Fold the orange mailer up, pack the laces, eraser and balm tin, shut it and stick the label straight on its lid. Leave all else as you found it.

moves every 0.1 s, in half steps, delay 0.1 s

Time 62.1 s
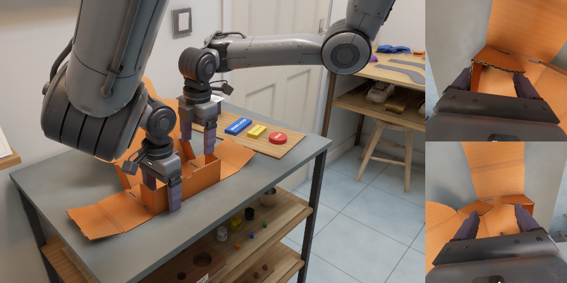C529 R486613446496600502570505428077e568546433 L467631414499600501427498568080e467540338

hold
hold
R517510503497504493500
R512488506500506496500
R496480515504506500500
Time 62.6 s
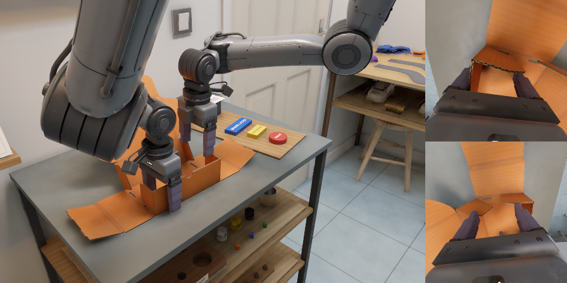C529 R487614445495600503569505428078e569547433 L467631414499600501427498568080e467540338

R481486525507502505500
R474496539508500507500
R473504542509500509500
R486506527507500505500
R499504507
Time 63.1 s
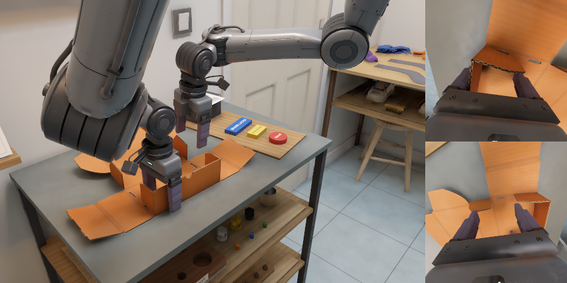C529 R481611453490599510567515427078e569544441 L467631414499600501427498568080e467540338

hold
hold
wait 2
R506502499
hold
R506502499
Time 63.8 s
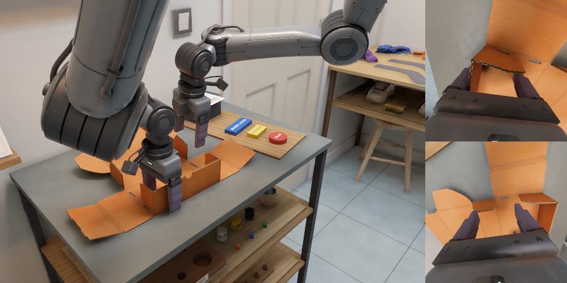C529 R481611454489599511567516428078e569544442 L467631414499600501426498568080e467540338

hold
hold
R491510513511502510500
R481522525520502519500
R482532531523500520500
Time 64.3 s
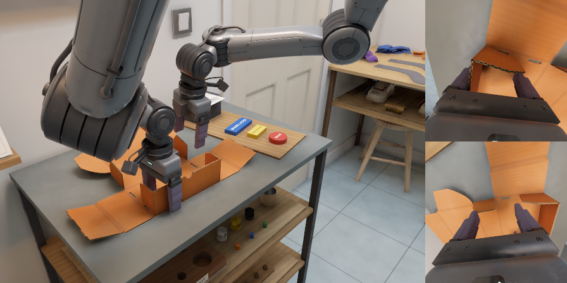C529 R480612455486598515566520428078e571543446 L467631414499600501426498568080e467540338

R479538530521500521500
R483550528513500514500
R488556521
R498538501501498502500
R514514487501500502500
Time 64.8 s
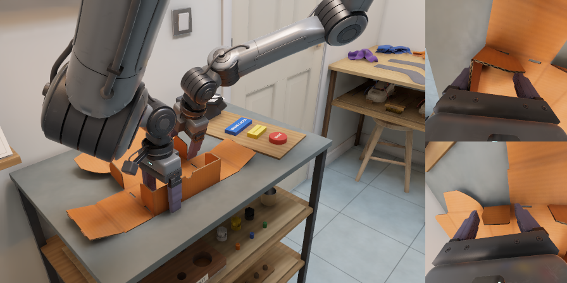C529 R474624463474592529562539432078e570537457 L467631414499600501426498568080e467540338

R519502484507500505500
R519500484511500508500
R524498480
R526496476495498494500
R527494474483498484500
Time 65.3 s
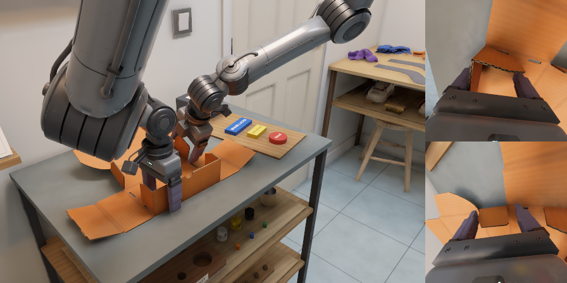C529 R476623460468588535559547434080e574536460 L467631414499600501426498568080e467540338

R525488473475500476500
R527488474471500472500
R529492477471498472500
R523500482482498480500
R516508488
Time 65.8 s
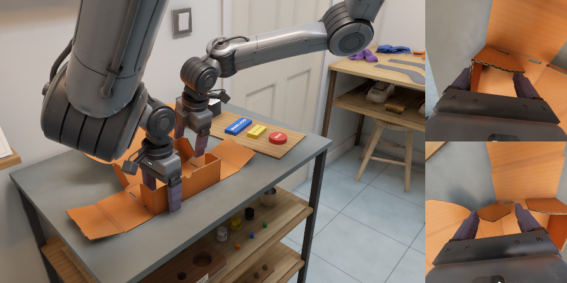C529 R480618456485598515566522428080e572541449 L467631414499600501426498568079e467540338

hold
hold
R522502485484500485500
R529494477473500475500
R528494471475500476500
